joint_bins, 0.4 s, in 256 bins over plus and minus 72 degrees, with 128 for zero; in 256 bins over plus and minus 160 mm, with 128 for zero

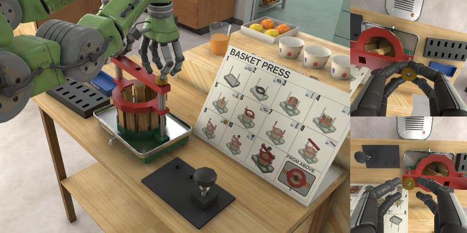R joints -18 -6 76 41 122 145 47, 509 -57 278, 0 0 -100, -6 100 0, 32, tips 18 -24 147, 18 24 147, -18 24 146, -18 -24 146. L joints -5 -12 78 42 53 -138 -21, 514 159 251, 0 0 -100, -19 98 0, 0, tips 20 6 143, 18 -9 144, -18 -12 145, -18 12 145. Torso joints 818. Base. Camera -22 -709 728, 54 61 -58, 75 -66 1

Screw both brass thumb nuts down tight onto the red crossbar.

128 125 140 114 136 117 54 65 128 128 128 128 128 128 128 128 128 128 128 128 128 131 121 134 132 122 89 0 128 129 129 128 128 128 128 127 129 128 128 129 129 128 128 128
